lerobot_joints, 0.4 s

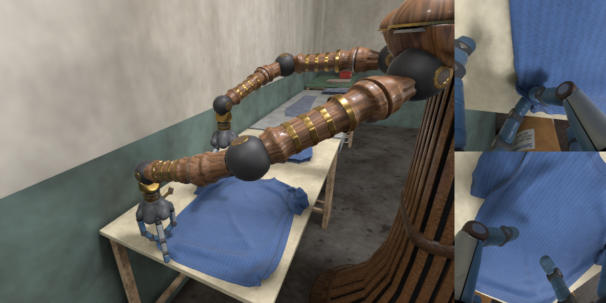R joints 11 89 -107 82 92 -72 -97, 703 71 976, -1 0 -100, -98 21 1, 56, tips 0 -38 179, 146 0 158, 0 38 179, -146 0 158. L joints 42 70 -96 52 77 -73 63, 815 442 827, 0 0 -100, -65 -76 0, 0, tips 0 10 175, 116 0 176, 0 -9 173, -115 0 177. Torso joints 424. Base. Camera 219 1002 1492, 42 -82 -39, -90 -43 -6
{"right_j1.pos": 11.2, "right_j2.pos": 89.4, "right_j3.pos": -107.5, "right_j4.pos": 81.7, "right_j5.pos": 92.0, "right_j6.pos": -72.4, "right_j7.pos": -97.3, "right_grip.pos": 29, "right_thumb_x.pos": 0.0, "right_thumb_y.pos": -38.0, "right_thumb_z.pos": 178.7, "right_index_x.pos": 145.6, "right_index_y.pos": -0.1, "right_index_z.pos": 157.7, "right_middle_x.pos": -0.3, "right_middle_y.pos": 37.7, "right_middle_z.pos": 178.8, "right_ring_x.pos": -145.5, "right_ring_y.pos": -0.1, "right_ring_z.pos": 157.9, "left_j1.pos": 42.1, "left_j2.pos": 69.8, "left_j3.pos": -96.2, "left_j4.pos": 52.4, "left_j5.pos": 77.1, "left_j6.pos": -72.9, "left_j7.pos": 62.9, "left_grip.pos": 0, "left_thumb_x.pos": 0.0, "left_thumb_y.pos": 10.4, "left_thumb_z.pos": 174.9, "left_index_x.pos": 116.0, "left_index_y.pos": 0.0, "left_index_z.pos": 176.5, "left_middle_x.pos": 0.1, "left_middle_y.pos": -9.0, "left_middle_z.pos": 173.4, "left_ring_x.pos": -115.1, "left_ring_y.pos": 0.1, "left_ring_z.pos": 176.9, "t1.pos": 424.5, "forward.pos": 0.0, "left.pos": 0.0, "turn_left.pos": 0.0}

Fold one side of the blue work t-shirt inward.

{"right_j1.pos": 12.1, "right_j2.pos": 89.7, "right_j3.pos": -105.0, "right_j4.pos": 72.7, "right_j5.pos": 93.9, "right_j6.pos": -75.6, "right_j7.pos": -112.8, "right_grip.pos": 29, "right_thumb_x.pos": 0.0, "right_thumb_y.pos": -38.1, "right_thumb_z.pos": 178.7, "right_index_x.pos": 145.9, "right_index_y.pos": -0.1, "right_index_z.pos": 157.4, "right_middle_x.pos": -0.3, "right_middle_y.pos": 37.8, "right_middle_z.pos": 178.7, "right_ring_x.pos": -145.8, "right_ring_y.pos": -0.1, "right_ring_z.pos": 157.6, "left_j1.pos": 42.2, "left_j2.pos": 69.9, "left_j3.pos": -96.2, "left_j4.pos": 52.5, "left_j5.pos": 77.1, "left_j6.pos": -73.0, "left_j7.pos": 62.9, "left_grip.pos": 0, "left_thumb_x.pos": 0.0, "left_thumb_y.pos": -7.3, "left_thumb_z.pos": 162.7, "left_index_x.pos": 115.9, "left_index_y.pos": 0.0, "left_index_z.pos": 176.2, "left_middle_x.pos": -0.1, "left_middle_y.pos": 14.9, "left_middle_z.pos": 155.1, "left_ring_x.pos": -116.0, "left_ring_y.pos": 0.0, "left_ring_z.pos": 176.9, "t1.pos": 423.7, "forward.pos": 0.0, "left.pos": 0.0, "turn_left.pos": 0.0}
